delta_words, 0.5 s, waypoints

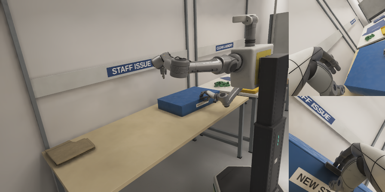R 529 639 1808, -45 65 62, -38 -76 53, 35, tips 14 25 134, 25 76 135, 6 76 136, -11 77 131. L 138 307 1559, 10 91 41, -22 42 -88, 39, tips 14 -23 134, 25 -78 135, 7 -79 135, -12 -79 131. Base. Camera 1549, -3 29 96, 99 11 0

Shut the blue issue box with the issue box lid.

R right 2 up 2 near 3 open 7t500497500i500504500m500503500r500504500 L right 0 open 1t499500500 B500500500
